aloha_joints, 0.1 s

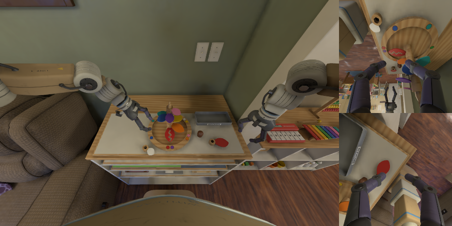R joints 107 51 -118 106 -72 6 -68, 370 -364 163, 0 0 -100, -86 -52 0, 43, tips 0 -30 146, 0 29 147. L joints 97 30 -109 95 -45 15 -19, 422 98 183, 1 -50 -86, 100 2 0, 43, tips 0 30 146, 0 -30 147. Torso joints 627. Base. Head 0 49. Camera 95 -1 634, 66 0 -75, 0 -100 0
[1.690, 0.527, -1.900, 1.662, -0.793, 0.268, -0.337, 0.34, 0.000, 0.030, 0.146, 0.000, -0.030, 0.147, 1.867, 0.892, -2.065, 1.855, -1.263, 0.096, -1.181, 0.34, 0.000, -0.030, 0.146, 0.000, 0.029, 0.147, 0.627, 0.000, 0.000, 0.000, 0.001, 0.849]

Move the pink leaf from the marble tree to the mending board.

[1.779, 0.381, -1.861, 1.450, -0.869, 0.423, -0.329, 0.34, 0.000, 0.030, 0.146, 0.000, -0.030, 0.147, 1.868, 0.893, -2.064, 1.856, -1.263, 0.096, -1.181, 0.34, 0.000, -0.031, 0.146, 0.000, 0.030, 0.147, 0.627, 0.000, 0.000, 0.000, 0.002, 0.848]
